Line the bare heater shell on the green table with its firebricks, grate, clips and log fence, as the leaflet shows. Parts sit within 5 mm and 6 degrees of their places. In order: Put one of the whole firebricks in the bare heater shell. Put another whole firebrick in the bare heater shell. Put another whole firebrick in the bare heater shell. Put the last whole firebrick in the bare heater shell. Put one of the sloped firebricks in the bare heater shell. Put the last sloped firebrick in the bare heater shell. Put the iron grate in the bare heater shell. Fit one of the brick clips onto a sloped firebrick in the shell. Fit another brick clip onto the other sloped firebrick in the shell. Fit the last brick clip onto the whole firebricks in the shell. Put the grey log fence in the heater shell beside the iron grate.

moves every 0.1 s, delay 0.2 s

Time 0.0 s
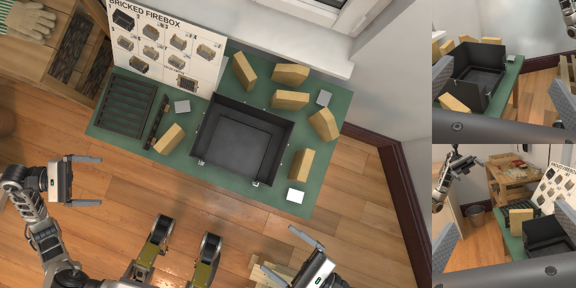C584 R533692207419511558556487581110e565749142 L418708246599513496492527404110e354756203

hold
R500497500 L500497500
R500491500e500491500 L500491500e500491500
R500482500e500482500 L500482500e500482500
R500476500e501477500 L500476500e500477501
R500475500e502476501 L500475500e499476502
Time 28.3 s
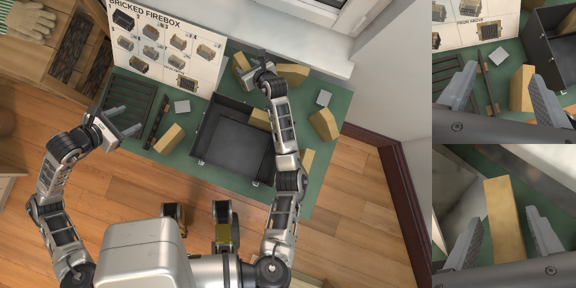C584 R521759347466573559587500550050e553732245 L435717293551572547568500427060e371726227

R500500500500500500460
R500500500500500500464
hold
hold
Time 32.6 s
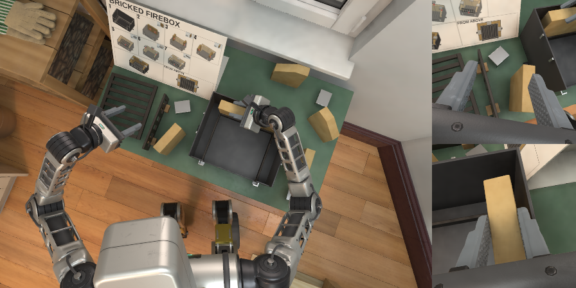C584 R511758307440574531535490593032e566742226 L435717293551572547568500427060e371726227

R500498499500500499500
hold
hold
R500501500499500499514 L506509495499499501500
R500500500499500499504 L513519490498498502500
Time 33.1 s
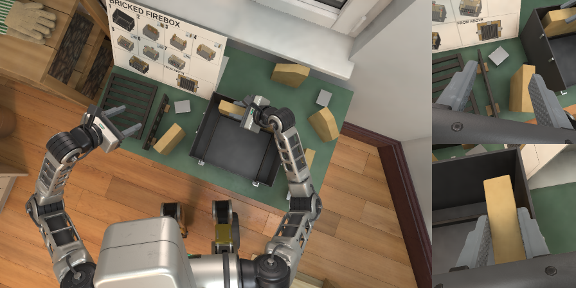C584 R511758307440574531535490593032e566742226 L435717293551572547568500427060e371726227

R501493500500500499500 L521531486497497503500
R501485501500500500503 L527539483496496504500
R503476498500501500500 L530542480496495504500
R508469495499503500507 L528539481497495503500
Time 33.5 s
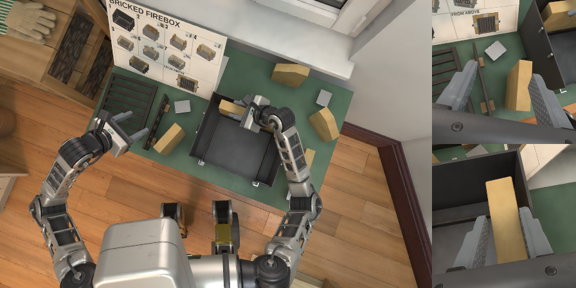C584 R511754308440574531535490593040e566740228 L443729287546576546571500430060e374731226

R516462492498506502500 L521530486497497502500
R522458489497508503506e514490498 L513519490498498502500
R527457487497510503500e515489497 L506509495
R528458487497511503506
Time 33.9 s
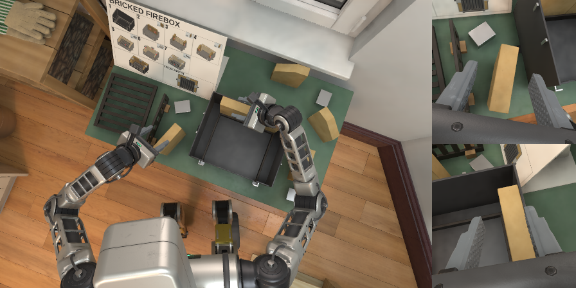C584 R517739304441574534543493590053e571736228 L453743281540579546575500434060e379738224

R527460487498511504500
R525463488498510504500
R519473491498507502500
R512483495499505501500
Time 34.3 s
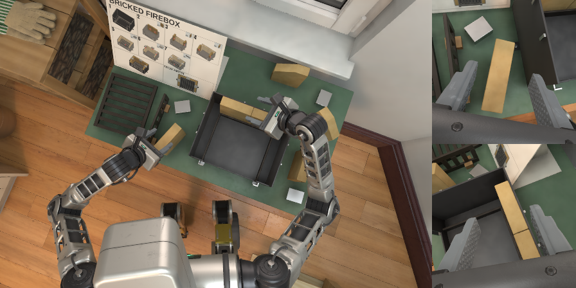C584 R529721299444572541557498582059e578730226 L453743281540580546575500434060e379738224

R505492498
R501498499500500500504
R500500500
hold
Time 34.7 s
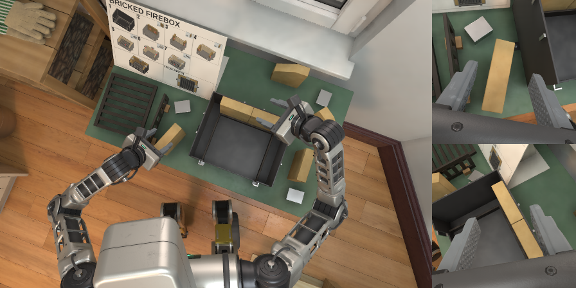C584 R532717297445572543561500579059e580728226 L453743281540580546575500434060e379738224

hold
hold
Le496495502
R500500500500500500503 Le487484505
Le480473508
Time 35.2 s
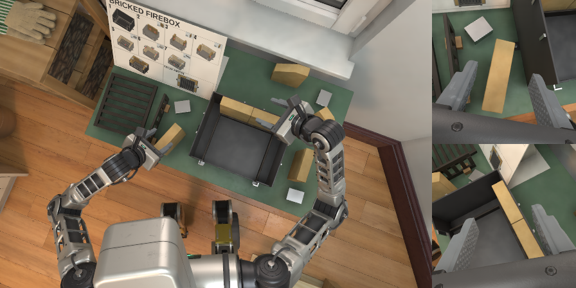C584 R532717297445572542560499580063e580728226 L453743281540580546575500434060e378737224

R500500500500500500495 L500500500e478469508
Le481468508
Le483468508
Le486469507
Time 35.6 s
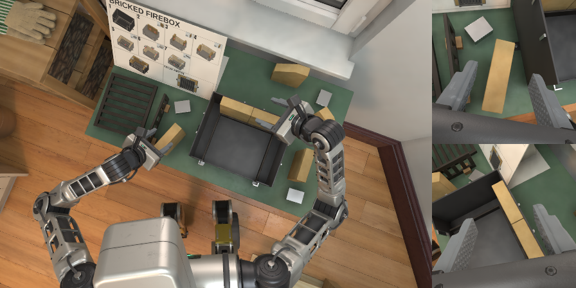C584 R532717297445572542560499580060e580728226 L453743281540580546575500434060e370725227

Le488470506
Le490469506
Le491470505
hold
